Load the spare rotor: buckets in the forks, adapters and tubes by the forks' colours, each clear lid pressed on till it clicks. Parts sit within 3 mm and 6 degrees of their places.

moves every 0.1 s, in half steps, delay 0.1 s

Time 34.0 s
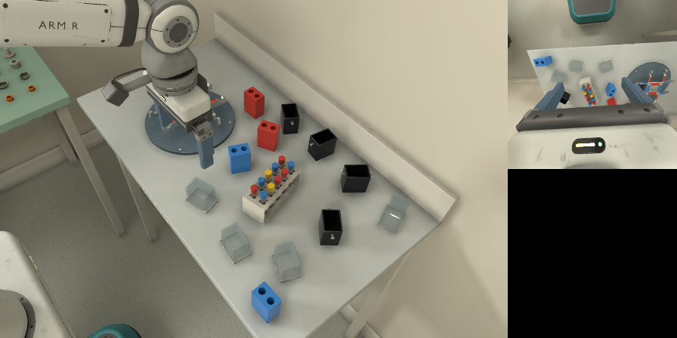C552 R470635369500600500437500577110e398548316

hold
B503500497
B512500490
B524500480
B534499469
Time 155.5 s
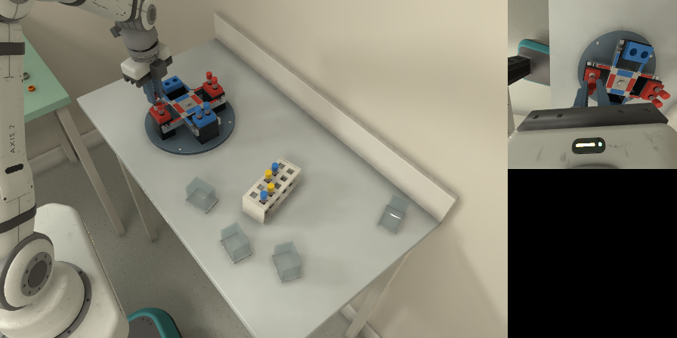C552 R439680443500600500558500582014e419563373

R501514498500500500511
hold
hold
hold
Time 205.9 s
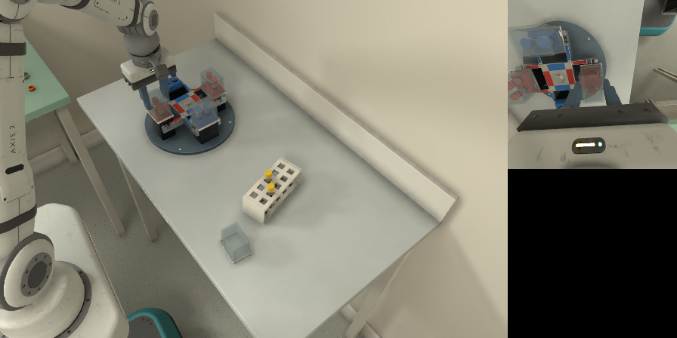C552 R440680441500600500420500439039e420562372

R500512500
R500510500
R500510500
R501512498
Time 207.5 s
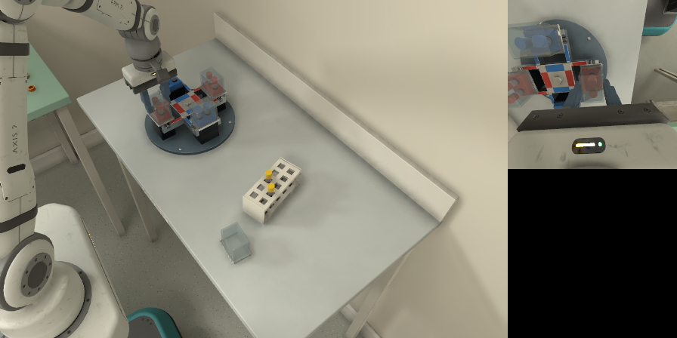C552 R440682441500600500420500439039e420563373

hold
hold
hold
R500500500500500500513
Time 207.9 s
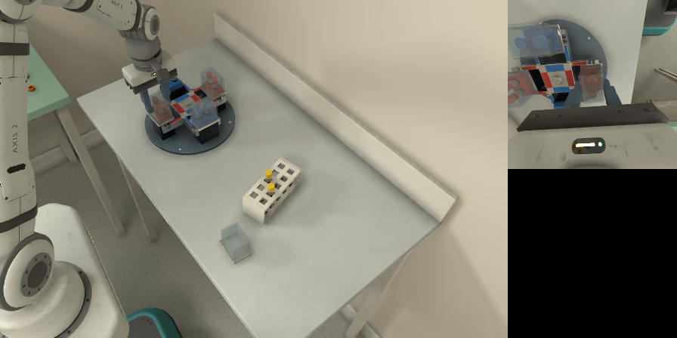C552 R440682441500600500420500439039e420563373

hold
hold
hold
hold
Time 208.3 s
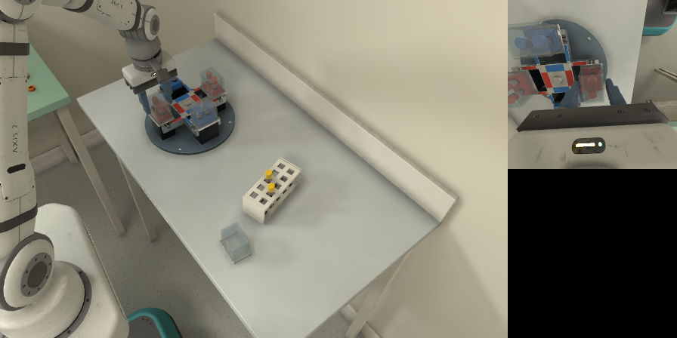C552 R440682441500600500420500439052e420563373

hold
R500488500
R500474496500500500508
R504452489
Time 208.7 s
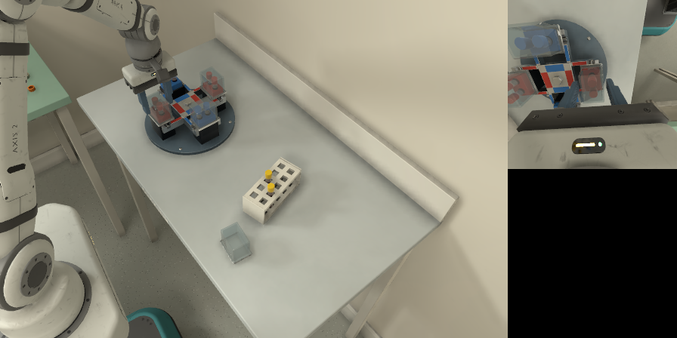C552 R440681441500600500420500439052e420562372

R514438475
R531448445500502500500
R549472414500504500500
R561492395499504502500
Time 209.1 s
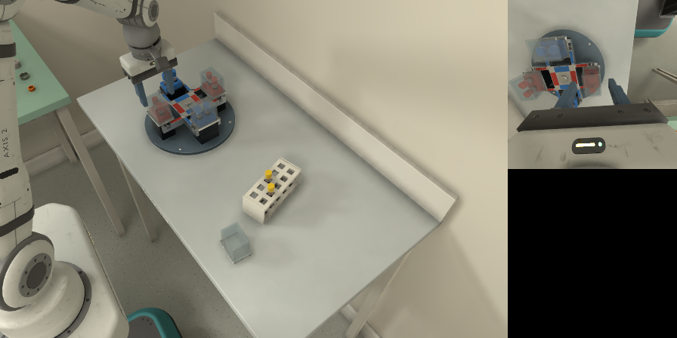C552 R445671434500600500420500440060e420556360

R565500388500506500500
R568502387
R567504384498504499500
R567504384498506499500
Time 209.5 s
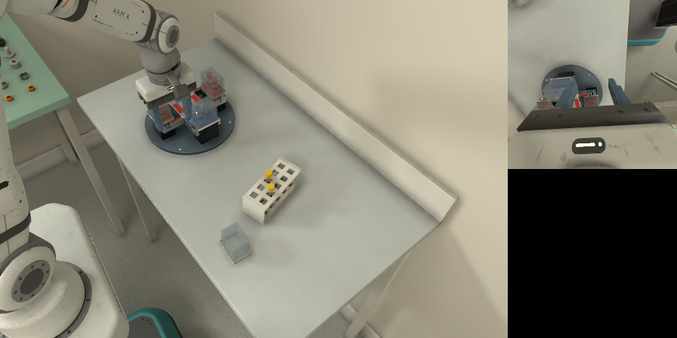C552 R458670411500600501418500443060e422552347

R569504385498506499500
R569504385498504499500
R569504385498504499500
R569504385498506499500
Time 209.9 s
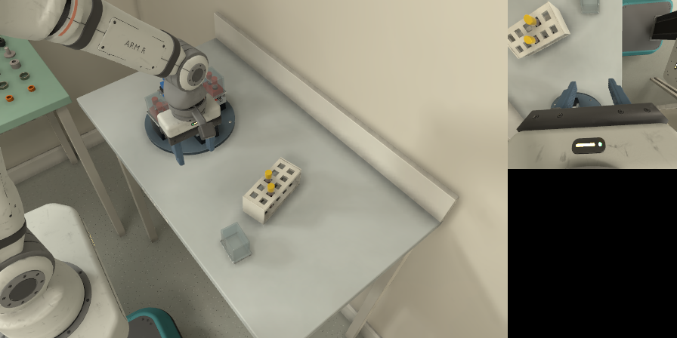C552 R472671387499600501416500446060e423550337

R566506386
R561520395499504497500
R553536409499504497500
R542556434
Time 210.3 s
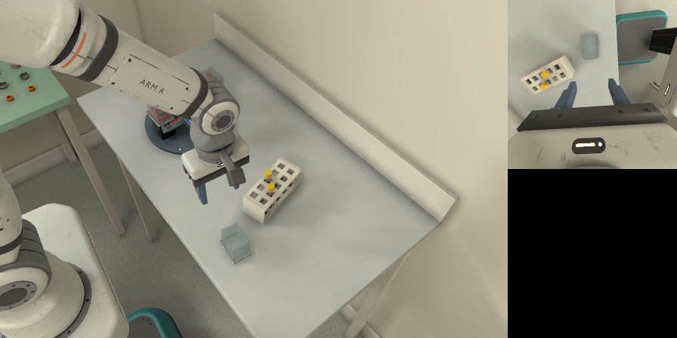C552 R484674365499600501414500449060e427550332

R526568459498502499500
R514566480
R505552493
R503530499
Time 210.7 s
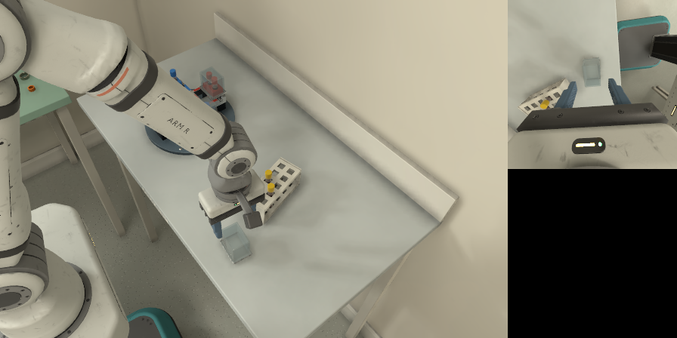C552 R489686357499600500413500450060e439554335

R500512500
R500502500
hold
hold
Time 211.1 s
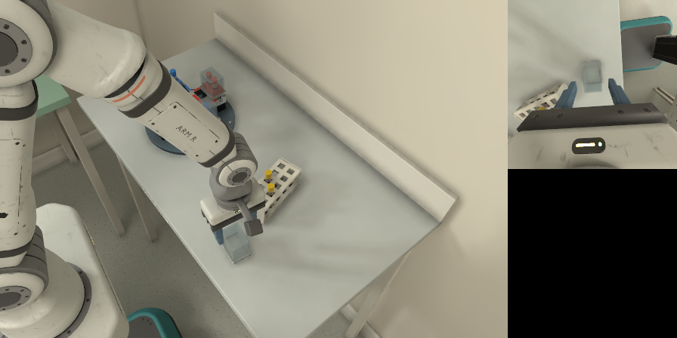C552 R489689357500600500413500450060e440554335

hold
hold
hold
hold
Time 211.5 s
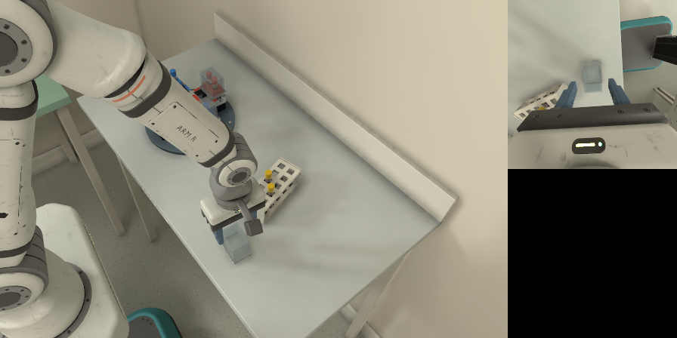C552 R489689357500600500413500450060e440554335

hold
R500508500
R499518502
R497532501
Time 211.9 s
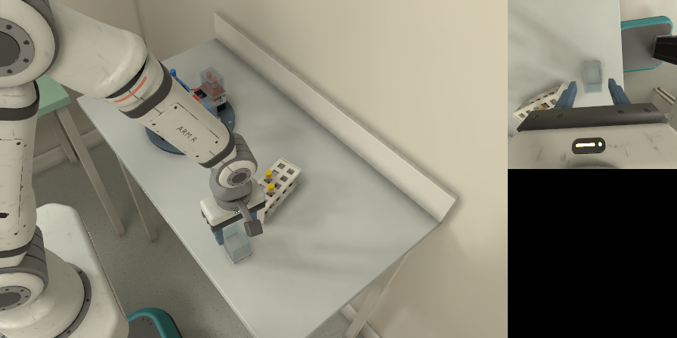C552 R489691357500600500413500450060e441555336

R497540501
R500536500
R502524501500500500470
R500510500
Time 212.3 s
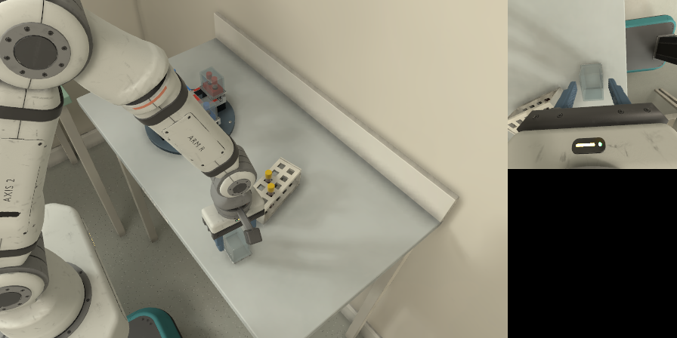C552 R489698357500600500413500450060e447558339

hold
hold
hold
hold
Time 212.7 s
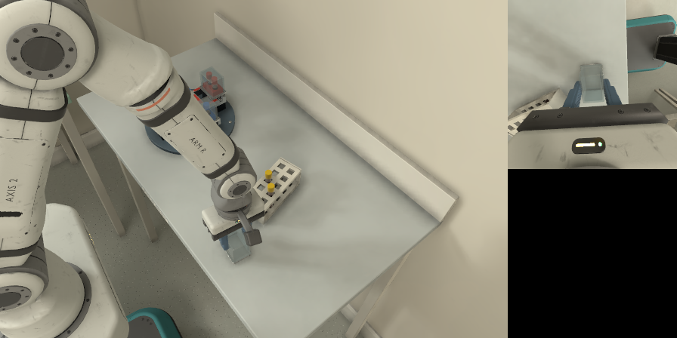C552 R489698357500600500413500450040e447558339

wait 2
R500486500
R500470500
R499442502
R497422503500502500500
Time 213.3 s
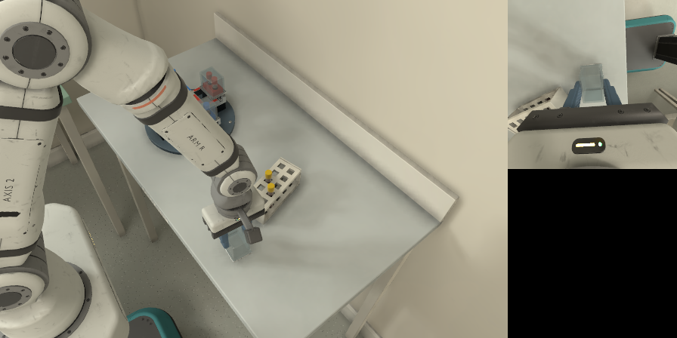C552 R489694357500600500413500450039e442555337

R494406511500504500500
R490400520500508500500
R486400537500514500500
R476408557499520502500
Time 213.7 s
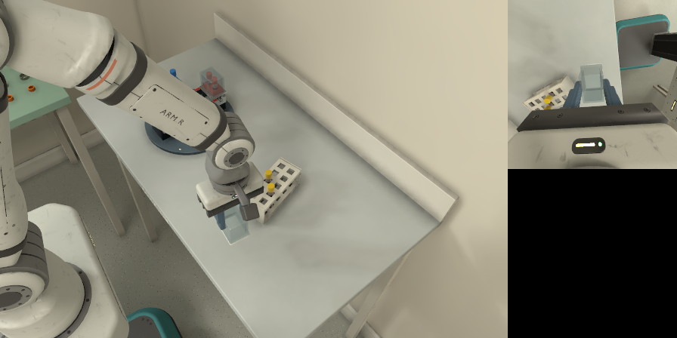C552 R488675360500600500411500454039e426550331

R466436585499530502500
R457464610500540500500
R452486623502546501500
R449494626502546501500
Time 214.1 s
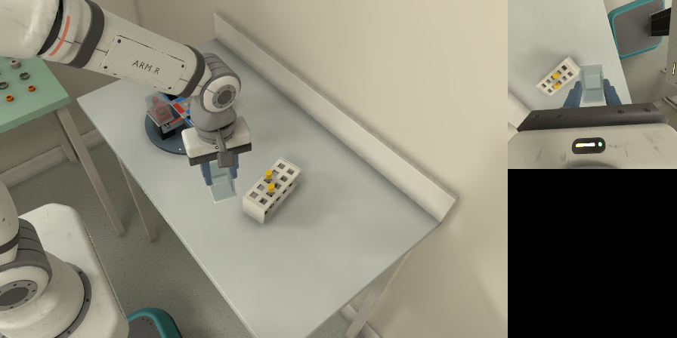C552 R480663379501600499403500476039e421549334

R448498628501546503500
R449498630502548501500
R450500629502548501500
R448500628502548501500
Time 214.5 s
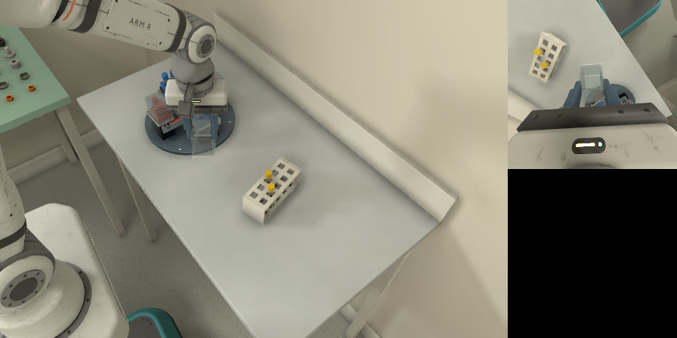C552 R470662405500600499400501509039e423551345

R448500628502546501500
R450498629502546501500
R450498629502548501500
R450500629502548501500
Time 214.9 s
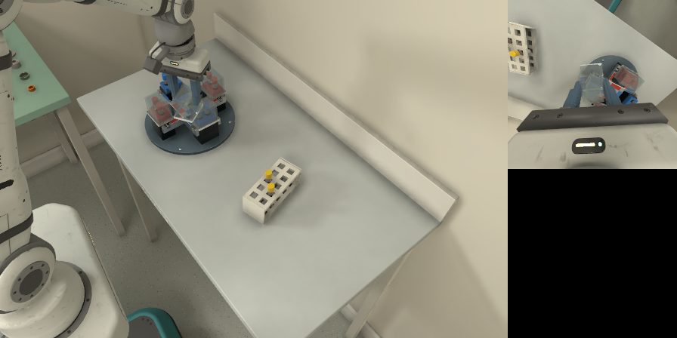C552 R460661431500600499409501541039e423557361

R450500629502546501500
R451502625502546501500
R455506615502544501500
R460514600502538501500
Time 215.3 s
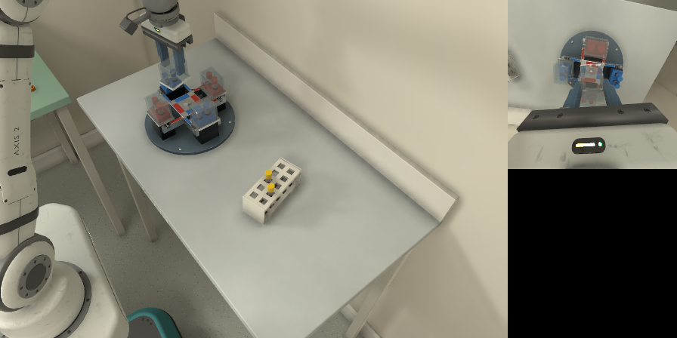C552 R449661457500600499427501569039e422566377

R472528569502524501500
R487536536502512501500
R496528511
R500512504
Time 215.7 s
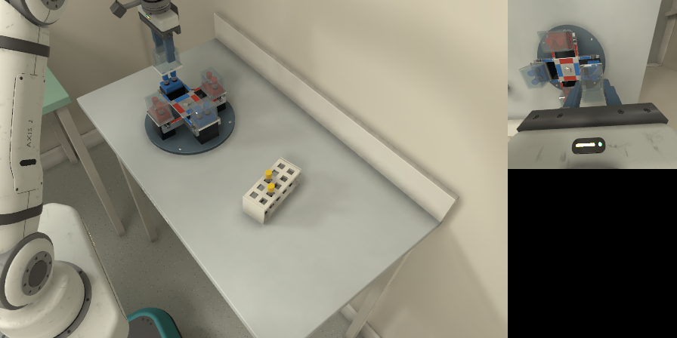C552 R444666469500600500439500579039e422573385

R500504500
hold
hold
hold
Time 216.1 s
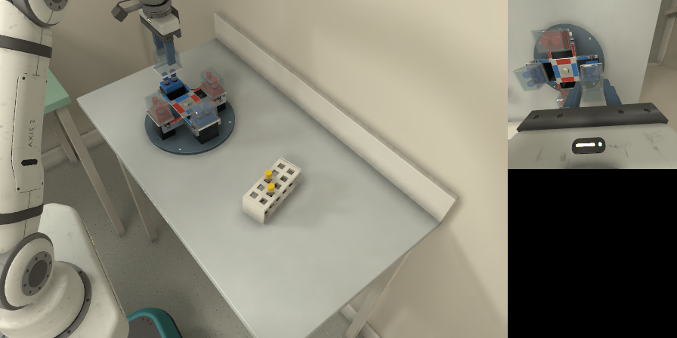C552 R444667469500600500439500579039e422573386

R500506500
R499516502
R499530502
R499538502
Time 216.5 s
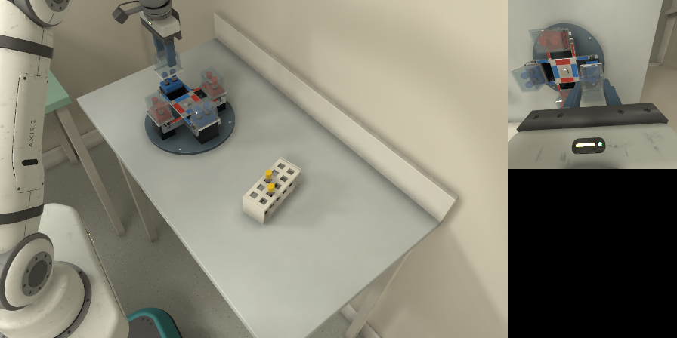C552 R444670469500600500439500579039e422574387

R500538500
R500532500
R500522500
hold
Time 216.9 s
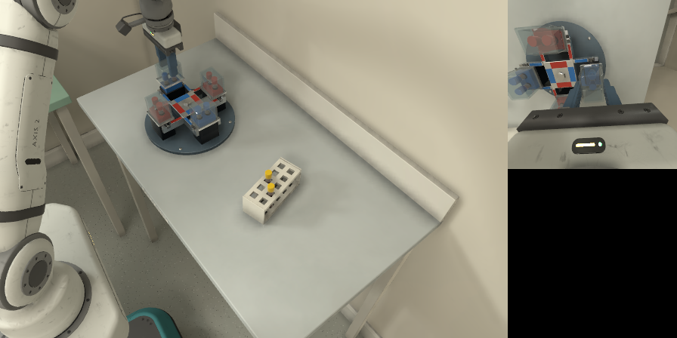C552 R444677469500600500439500579039e423576389

hold
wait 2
R500500500
R499502497500502500500
R499504497
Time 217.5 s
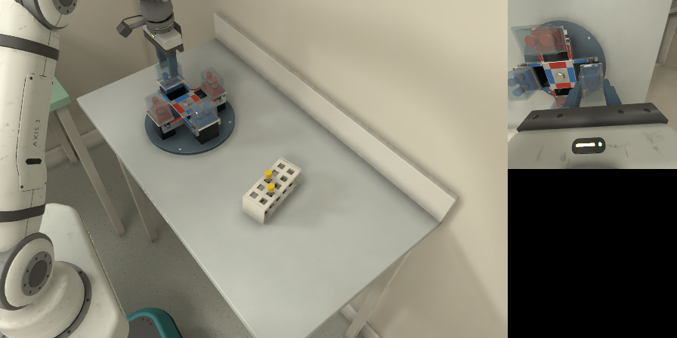C552 R444678469500600500439500579039e423576389

R501508498
R500510500
R500512500
R498512499
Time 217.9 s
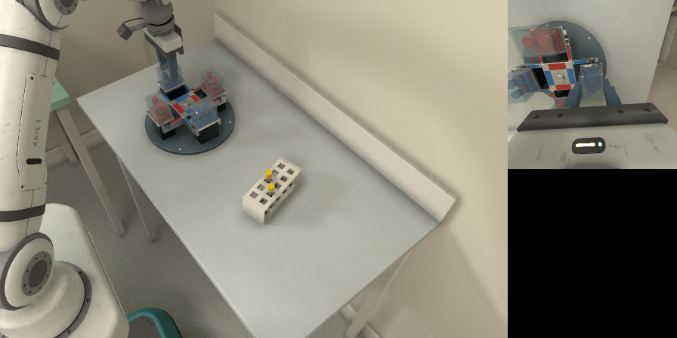C552 R444680469500600500440500580039e423577390

R498512499
R500510500
R500510500
R500510500
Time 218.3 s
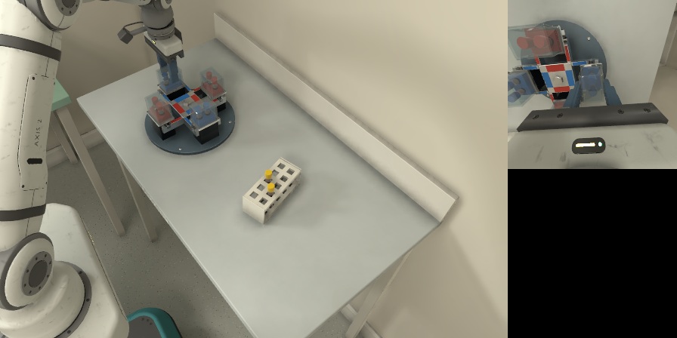C552 R444682469500600500439500580039e423578390

R500512500
R500516500
R500522500
R500526500
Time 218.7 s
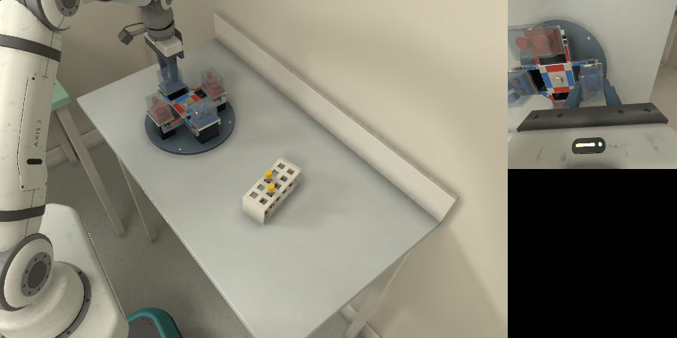C552 R444682469500600500439500580039e423578391

R500528500
R500534500
R500538500
R501502503
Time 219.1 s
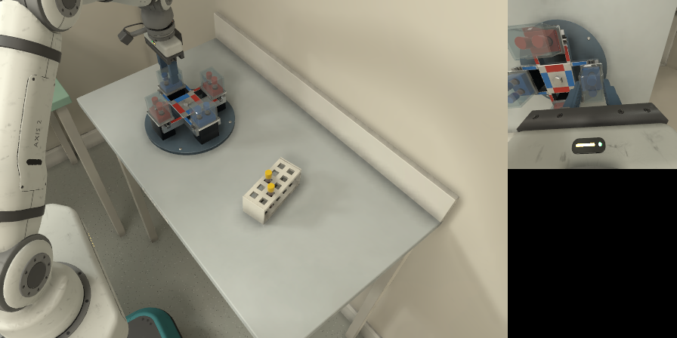C552 R444682469500600501439500580039e423578391

hold
R500502500
hold
hold
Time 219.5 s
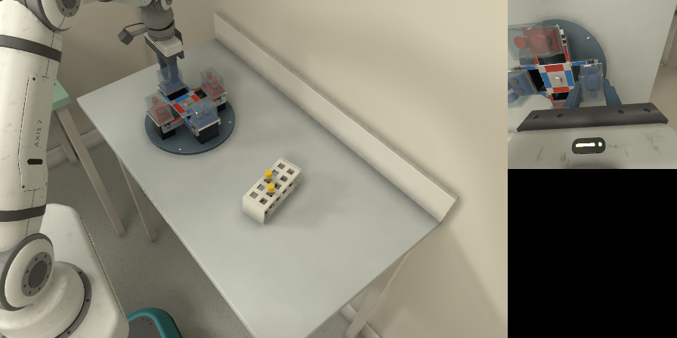C552 R444682469500600501439500580039e423578390

hold
R500500500
hold
hold
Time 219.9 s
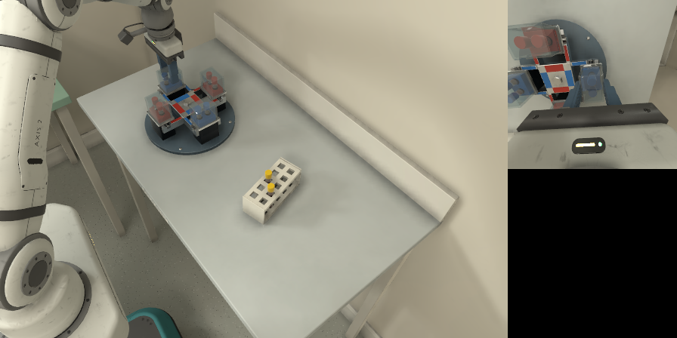C552 R444682469500600500439500580039e423578391

hold
R500500500500500500513
hold
hold
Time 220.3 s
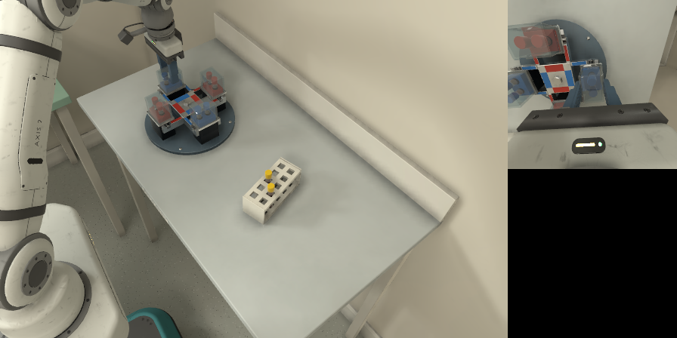C552 R444682469500600500439500580047e423578391

hold
hold
hold
R501488498
